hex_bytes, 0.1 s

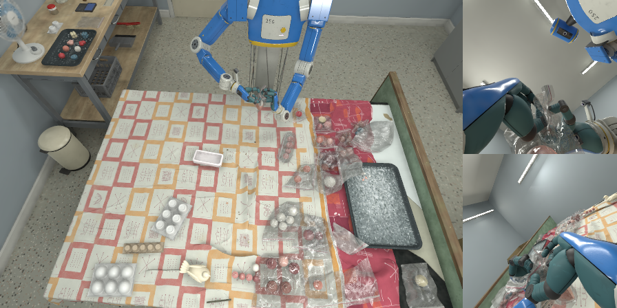R 158 1055 1003, 99 12 4, 4 0 -100, 26, tips 16 19 106, 16 75 108, 6 43 74. L 147 1043 1009, -94 -34 6, -34 94 2, 0, tips 17 -42 104, 19 -54 106, 6 -45 63. Base. Camera 2072, -1 86 51, 100 1 0

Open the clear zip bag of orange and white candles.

800800800800800800BA9800800800800800800800800800800800800800800800FFF800800800800800800800800800800800800
